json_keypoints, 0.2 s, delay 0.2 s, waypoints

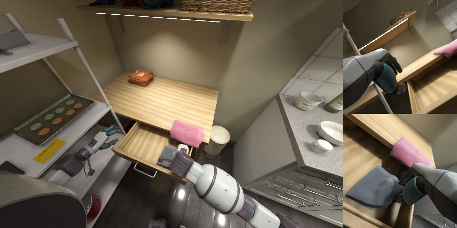R 436 18 769, -4 1 -100, 99 -12 -4, 15, tips 22 41 152, 30 76 154, 6 77 154. L 453 430 876, 71 -22 -67, -63 22 -74, 40, tips 21 -28 153, 30 -88 154, 6 -88 154. Base. Head 12 48. Camera 152 17 1506, 66 14 -74, 21 -98 0
{"right": {"points": [441.3, 17.1, 889.3, 419.0, 19.9, 770.2, 453.4, 15.8, 768.7], "thumb": [22.0, 41.4, 152.2], "index": [29.9, 76.2, 154.2], "middle": [5.9, 76.7, 154.1]}, "left": {"points": [368.4, 457.0, 955.9, 434.3, 436.7, 853.1, 472.5, 423.6, 897.9], "thumb": [21.3, -27.6, 152.8], "index": [30.1, -88.2, 154.4], "middle": [6.1, -88.4, 154.1]}, "base": [0.0, 0.0, 0.000], "head": [0.209, 0.837]}

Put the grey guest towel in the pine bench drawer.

{"right": {"points": [442.9, 27.7, 877.3, 427.9, 29.7, 757.9, 448.2, 27.3, 757.0], "thumb": [24.3, 66.9, 142.9], "index": [29.3, 58.8, 148.0], "middle": [6.0, 68.8, 150.9]}, "left": {"points": [367.6, 456.7, 956.6, 433.5, 436.4, 853.8, 471.8, 423.3, 898.7], "thumb": [21.5, -27.9, 153.1], "index": [30.0, -88.5, 154.1], "middle": [6.1, -88.3, 154.2]}}
